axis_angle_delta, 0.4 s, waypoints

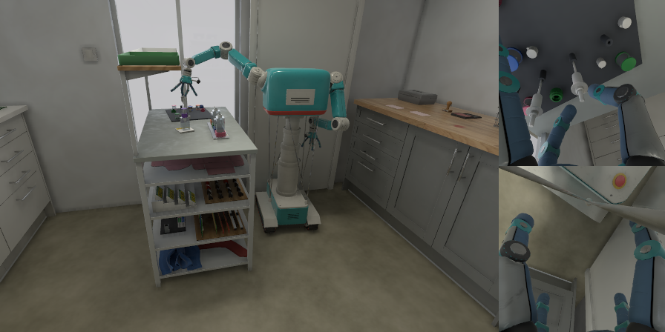R 131 -214 579, -1 0 -100, 98 -21 -1, 126, tips 0 -73 123, 72 0 123, 0 72 123, -72 0 123. L 115 767 1000, -14 21 -97, -85 -53 1, 24, tips 0 19 123, 96 0 109, 0 -19 123, -94 0 110. Base. Camera -1876 575 1356, 90 -13 -42, -13 -99 2

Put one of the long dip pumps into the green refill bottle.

right position: 0.0 0.0 0.0
left position: -0.2 0.2 -1.3; rotation: -0.12 -0.84 0.54 0.1; gripper: 2.4; thumb: 0.0 0.0 0.0; index: 0.0 0.0 0.0; middle: 0.0 0.0 0.0; ring: -0.2 0.0 -0.2
base: 0.0 0.0 0.0
